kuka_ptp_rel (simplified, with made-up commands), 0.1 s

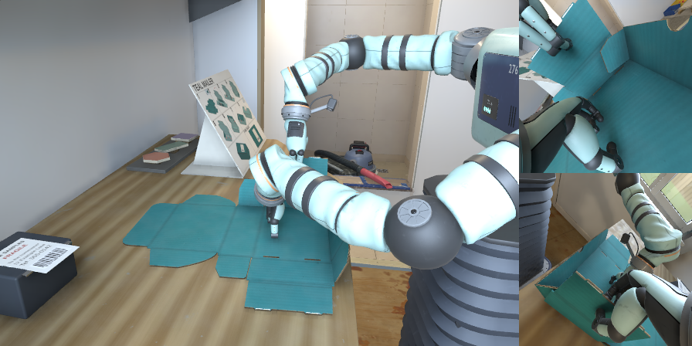R joints 83 51 -79 101 114 -69 -1, 454 -78 107, -2 -24 -97, 10 97 -24, 0, tips 14 25 93, 17 36 89, 6 38 54. L joints 54 26 -49 78 94 -73 -16, 499 11 -1, 0 1 -100, -15 99 1, 23, tips 12 -15 90, 14 -64 90, 5 -37 61. Torso joints 276. Base. Camera 446 764 416, 11 -93 -35, -99 -12 0

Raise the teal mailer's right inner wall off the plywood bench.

R: PTP_REL {A1 0.00, A2 -0.02, A3 -0.01, A4 -0.04, A5 0.10, A6 -0.30, A7 -0.51}
R: GRIP(2.4)
R: SET_thumb({thumb_x 0.1, thumb_y -1.5, thumb_z -0.5})
R: SET_index({index_x 0.0, index_y 1.1, index_z 0.3})
R: SET_middle({middle_x 0.0, middle_y -1.0, middle_z -0.8})
L: PTP_REL {A1 0.05, A2 0.09, A3 0.00, A4 0.18, A5 0.04, A6 -0.09, A7 0.18}
L: GRIP(24.3)
